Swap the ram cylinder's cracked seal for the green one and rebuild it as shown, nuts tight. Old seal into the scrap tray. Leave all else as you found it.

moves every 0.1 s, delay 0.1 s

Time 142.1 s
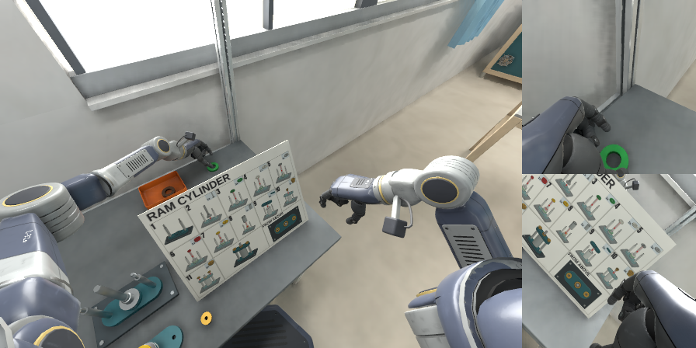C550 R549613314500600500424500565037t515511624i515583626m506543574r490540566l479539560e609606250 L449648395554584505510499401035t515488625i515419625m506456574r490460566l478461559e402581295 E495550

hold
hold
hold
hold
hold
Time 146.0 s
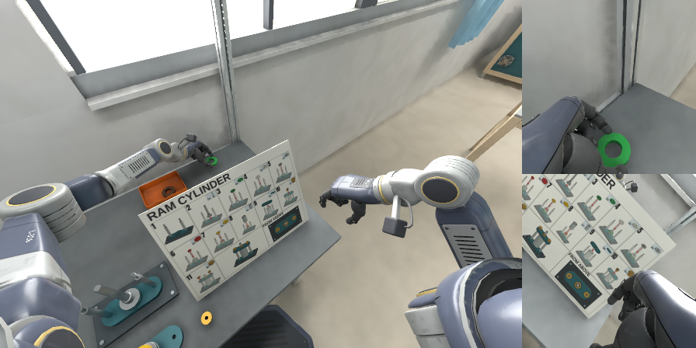C550 R549613314500600500424500565037t515511624i515583626m506543574r490540566l479539560e610606250 L449648395554584506511500401028t515484625i515425625m506456568r490459560l478460555e402581295 E495550

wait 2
L498490496500502500500t501494499r500499499
L496479493500503500500
L494469489500504500500
L493464485500505500500e482479490
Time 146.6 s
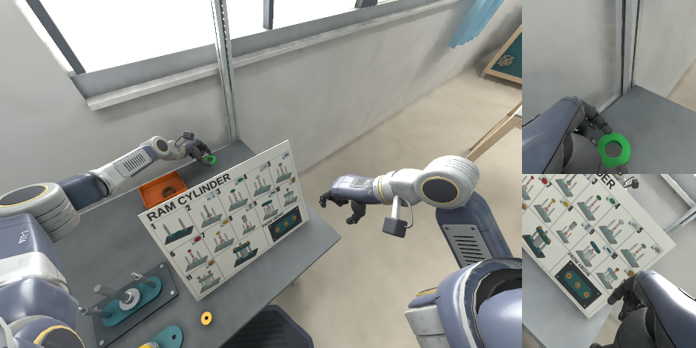C550 R549613314500600500424500565037t515511624i515583626m506543574r490540566l479539560e609606250 L448644394554584505509500400028t516484624i515425625m506456568r490458560l478460555e400579294 E495550

L491462482500506500500e481478487
L489463478500507500500e480482483
L486465473500508500500e479486479
L484467470500509499500e480488477
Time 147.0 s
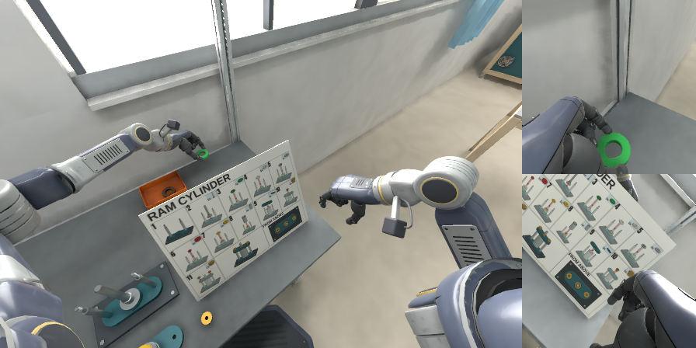C550 R549613314500600500424500565037t515511624i515583626m506543574r490540566l479539560e609606250 L443627385554584500499500400028t516484624i515425625m506456568r490458560l478460555e388568285 E495550

L483469469500508499500
L484473470500507500500
L488480477500506500500
L493486484499505499500
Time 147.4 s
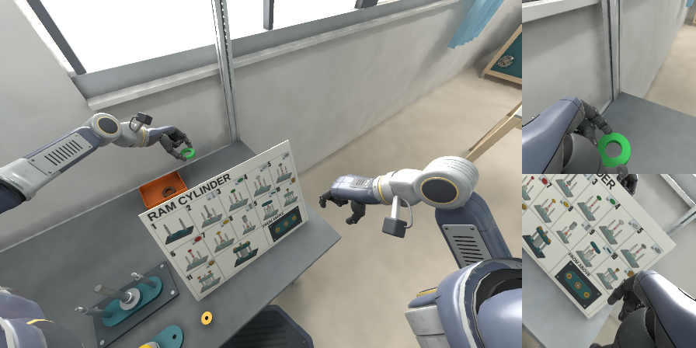C550 R549613314500600500424500565037t515511624i515583626m506543574r490540566l479539560e610607250 L437616373554584495489500401028t516484624i515425625m506456568r490458560l478460555e382564276 E495550

L497493492
L499497497
L500499499
hold
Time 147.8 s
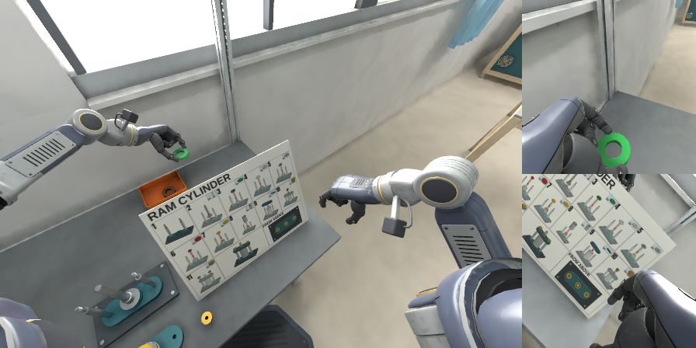C550 R549613314500600500424500565037t515511624i515583626m506543574r490540566l479539560e610607250 L435612369554584491485500401028t516484624i515425625m506456568r490458560l478460555e380564273 E495550

B500500501
B497503507
B490508520
B483514534
L496498495501500500500 B477519546
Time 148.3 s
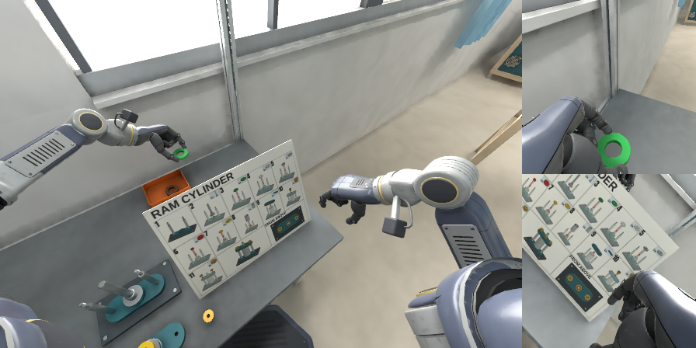C550 R549614313500600500424500565037t515511624i515583626m506543574r490540566l479539560e607606249 L434612369554584491485499401028t516484624i515425625m506456568r490458560l478460555e377564268 E495550

Lt502494500i500505500 B472523557
B468526565
B466528570
B464528572
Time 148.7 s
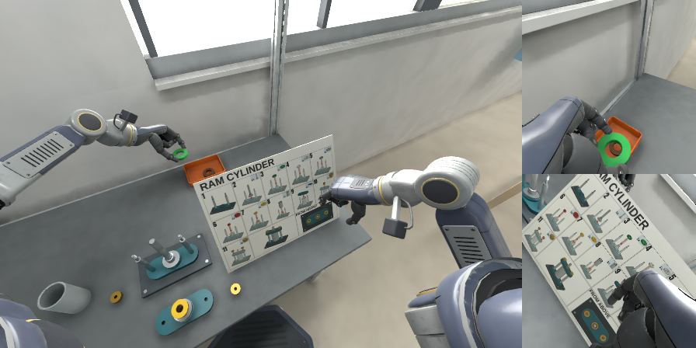C550 R549613314500600500424500565037t515511624i515583626m506543574r490540566l479539560e610607249 L434612369554584492485500401028t517483625i515425626m506456568r490458560l478460555e380564272 E495550

B464527571
B466526567
Lt499494499 B470524561
B475520552
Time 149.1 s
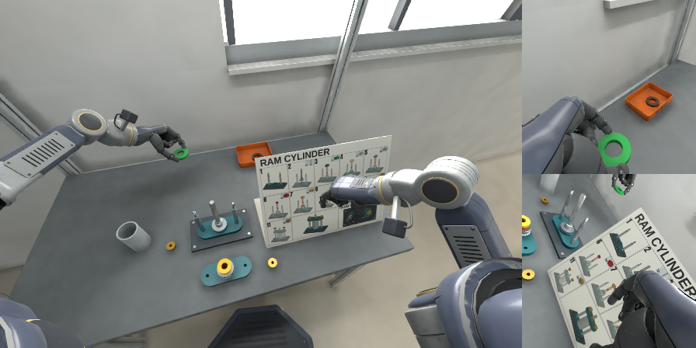C550 R549613314500600500424500565037t515511624i515583626m506543574r490540566l479539560e608607251 L435612369554584492485500401028t517483625i515425626m506456568r490458560l478460555e379564269 E495550

B481516541
B487511528
L503500501 B494506513
hold
